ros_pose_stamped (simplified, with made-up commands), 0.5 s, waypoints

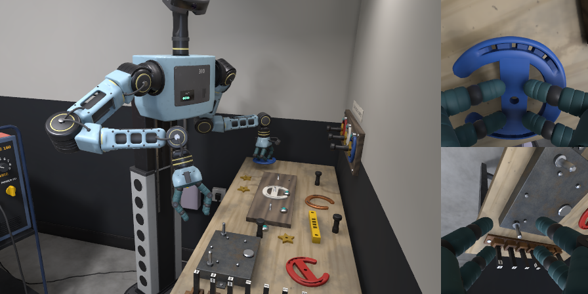R 391 -287 147, 38 -6 -92, 60 77 20, 44, tips 19 -30 131, 19 30 131, -19 30 131, -19 -30 131. L 168 486 36, 7 2 -100, 3 -100 -2, 15, tips 19 15 109, 19 -16 109, -19 -16 109, -19 15 109. Base. Camera 947 -898 609, -58 75 -30, 79 62 3
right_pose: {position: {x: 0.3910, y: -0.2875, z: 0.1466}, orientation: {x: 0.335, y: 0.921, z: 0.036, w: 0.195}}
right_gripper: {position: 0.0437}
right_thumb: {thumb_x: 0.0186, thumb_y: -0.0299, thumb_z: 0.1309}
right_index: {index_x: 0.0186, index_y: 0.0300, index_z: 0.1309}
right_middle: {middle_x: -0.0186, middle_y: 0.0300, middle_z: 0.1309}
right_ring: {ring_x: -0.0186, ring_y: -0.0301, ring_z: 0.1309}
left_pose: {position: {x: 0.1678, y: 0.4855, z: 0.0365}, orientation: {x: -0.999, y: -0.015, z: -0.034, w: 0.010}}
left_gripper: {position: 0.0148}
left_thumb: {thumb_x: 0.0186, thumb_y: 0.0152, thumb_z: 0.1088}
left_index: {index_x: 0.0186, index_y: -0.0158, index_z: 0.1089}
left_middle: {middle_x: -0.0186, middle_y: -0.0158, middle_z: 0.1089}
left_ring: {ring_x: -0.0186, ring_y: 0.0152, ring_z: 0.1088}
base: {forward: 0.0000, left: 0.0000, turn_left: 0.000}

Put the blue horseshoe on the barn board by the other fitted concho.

right_pose: {position: {x: 0.3905, y: -0.2892, z: 0.1463}, orientation: {x: 0.335, y: 0.921, z: 0.037, w: 0.195}}
right_thumb: {thumb_x: 0.0186, thumb_y: -0.0296, thumb_z: 0.1310}
right_index: {index_x: 0.0186, index_y: 0.0304, index_z: 0.1309}
right_middle: {middle_x: -0.0186, middle_y: 0.0304, middle_z: 0.1309}
right_ring: {ring_x: -0.0186, ring_y: -0.0304, ring_z: 0.1310}
left_pose: {position: {x: 0.2437, y: 0.3549, z: 0.0901}, orientation: {x: -0.970, y: 0.173, z: -0.156, w: 0.071}}
left_gripper: {position: 0.0000}
left_thumb: {thumb_x: 0.0186, thumb_y: 0.0073, thumb_z: 0.1038}
left_index: {index_x: 0.0186, index_y: -0.0037, index_z: 0.1008}
left_middle: {middle_x: -0.0186, middle_y: -0.0037, middle_z: 0.1008}
left_ring: {ring_x: -0.0186, ring_y: 0.0033, ring_z: 0.1006}
base: {forward: 0.0000, left: -0.0001, turn_left: 0.000}
